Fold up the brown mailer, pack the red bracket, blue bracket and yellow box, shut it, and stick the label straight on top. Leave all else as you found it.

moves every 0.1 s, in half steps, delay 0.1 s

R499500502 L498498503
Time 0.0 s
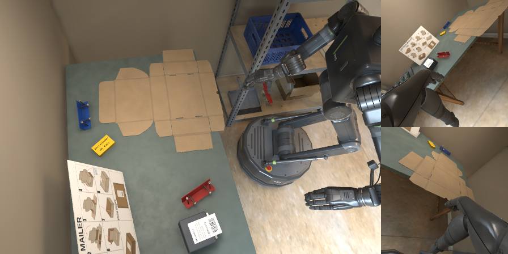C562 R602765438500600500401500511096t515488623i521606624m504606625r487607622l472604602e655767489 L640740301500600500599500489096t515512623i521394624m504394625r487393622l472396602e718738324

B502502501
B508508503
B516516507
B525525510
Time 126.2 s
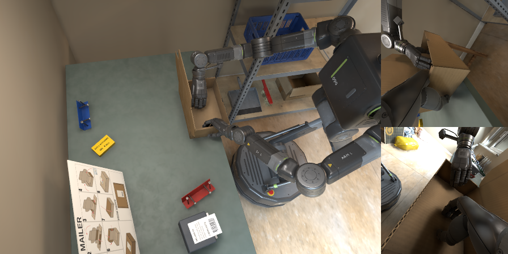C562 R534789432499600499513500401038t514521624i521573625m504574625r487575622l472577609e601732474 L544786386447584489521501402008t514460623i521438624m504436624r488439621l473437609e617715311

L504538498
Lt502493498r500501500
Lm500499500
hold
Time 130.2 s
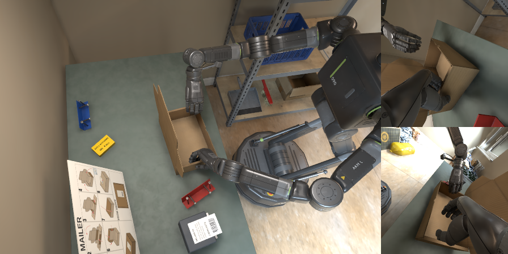C562 R525756404501600500515500401040t515519624i521574626m504574625r487575622l472577609e590713455 L527776342449585489523501403004t516462624i520442625m503443625r488444622l473445609e624710298

R499494492 L495498484
hold
hold
hold
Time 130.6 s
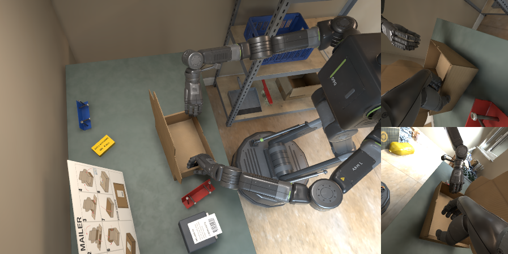C562 R524755402500600500515500401040t515519624i521574626m504574625r487575622l472577609e589710452 L526777338449585489523501403004t516461624i520442625m503443625r488444622l473445609e624711298

Lt500480492i500514495
hold
L503494502
hold
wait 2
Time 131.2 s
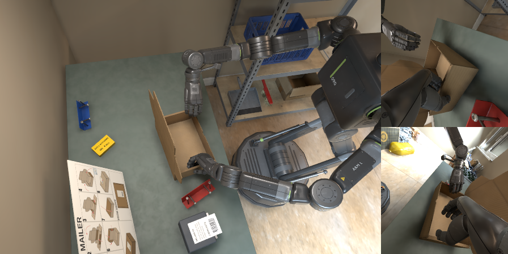C562 R524755402500600500515500401040t515519624i521574626m504574625r487575622l472577609e589710452 L526776339449585489523501403004t516462624i520442626m503443625r488444622l473445609e624711298

R502498501 Lt500485494i500510496m501504498
R498498499500504500500 L504496501t500495499i500504499m500501500r500501500
R496498495 L504494501t500501500i500499500m500499500r500499500l500499500
R496498495500506500500 Lt500501500i500499500m500499500r500498500l500498500
R496496495499506502500 L502494501t500501500i500498500m500498500r500498500l500497500
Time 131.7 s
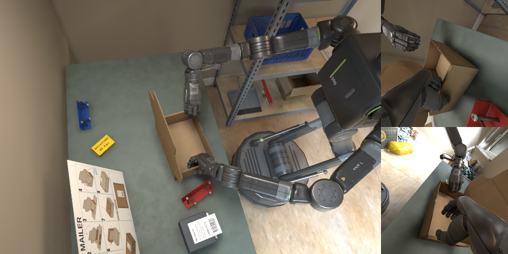C562 R524755401501600500513500401040t515519624i521574626m504574625r487575622l472577609e589709451 L526776338449585489523501403007t516463624i521441626m504442625r488444622l473445609e624711297

R497496498499506502500 L504488501t500502500i500498500m500497500r500497500l500497500e494486498
R497498498500506500500 L509456504t499506500i500495500m500494500r500493500l500493500e502466484
R496498495 L515422503498498499500t499512500i500491500m500489500r500489500l500490500
R496496495502504501500 L515418493499490494500t499512500i500490500m500489500l500486500
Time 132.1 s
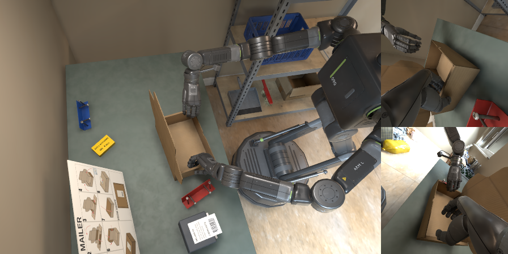C562 R522755400500600500510500400040t515519624i521574626m504574625r487575622l472577609e589708450 L527773338449585489523501403013t516466624i521438626m504438625r488439622l473441609e624708296

R498496493500504503500 L509440477498482489500m500493500r500492500
R498498496500506500500 L502472464497474483500t500504500l500493500
R498500496498506499500 L496492458496470482500
R495498496500506500500 L496508455497468480500
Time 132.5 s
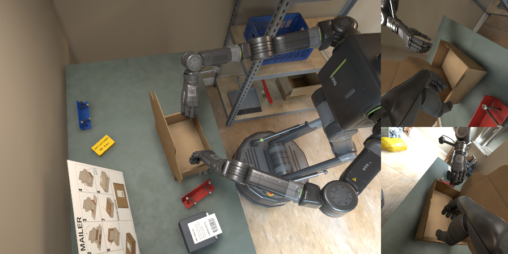C562 R521755399500600501507501400040t515519624i521574626m504574625r487575622l472577609e588706447 L529761334456588483533499406035t515478624i521428626m504428625r488428622l473427609e625698292

R495498496499506502500 L494510454496468482500
R496496495 L494510454496468482500e481484519
R500498497500504500500 L495508456496470482500
R501496498 L497504473
